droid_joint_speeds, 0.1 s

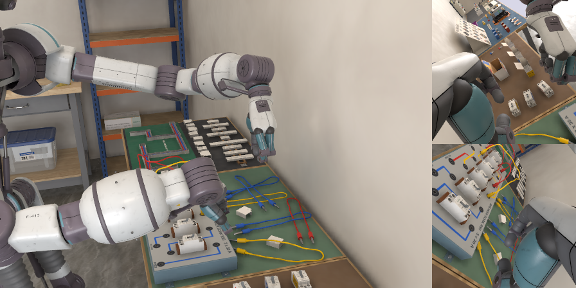R joints 61 38 -47 79 100 -76 -97, 756 -154 186, 37 25 -89, -43 90 7, 12, tips 24 36 133, 26 81 135, 8 55 93. L joints 80 22 -58 71 81 -72 -23, 822 -10 313, 0 -3 -100, -44 90 -3, 10, tips 24 -36 133, 26 -80 136, 9 -54 93. Torso joints 567. Base. Camera 1005 -1167 843, -24 89 -38, 97 24 -4

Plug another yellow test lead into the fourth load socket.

[-0.01, -0.01, 0.00, -0.04, 0.01, -0.01, -0.02, 0.90, 0.000, 0.000, 0.000, 0.000, 0.000, 0.000, 0.000, 0.000, 0.000, -0.18, -0.16, -0.08, -0.40, 0.04, 0.26, -0.45, 0.92, 0.002, -0.013, 0.003, 0.000, 0.000, 0.000, 0.000, 0.000, 0.000, 0.004, 0.000, 0.000, 0.00]
